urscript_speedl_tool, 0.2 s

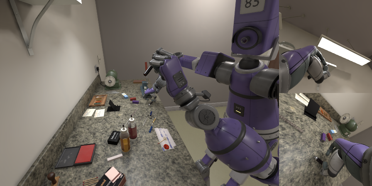R 68 479 903, 11 98 18, -85 0 53, 14, tips 17 27 106, 17 68 108, 6 43 74, -10 40 66. L 41 75 423, -59 -16 79, 15 94 30, 0, tips 20 -37 106, 19 -53 107, 6 -45 63, -11 -44 56. Camera 503, -2 41 91, 100 4 0

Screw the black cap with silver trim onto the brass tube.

speedl(in_tool([0.008, -0.012, 0.057, 0.00, 0.00, 0.03]), a=5) # right
rq_move(217) # right
set_thumb([0.000, 0.000, 0.000]) # right
set_index([0.000, 0.000, 0.000]) # right
set_middle([0.000, 0.000, 0.000]) # right
set_ring([0.000, 0.000, 0.000]) # right
speedl(in_tool([0.000, 0.000, 0.000, 0.00, 0.00, 0.00]), a=5) # left
rq_move(255) # left
set_thumb([0.000, 0.000, 0.000]) # left
set_index([0.000, 0.000, 0.000]) # left
set_middle([0.000, 0.000, 0.000]) # left
set_ring([0.000, 0.000, 0.000]) # left
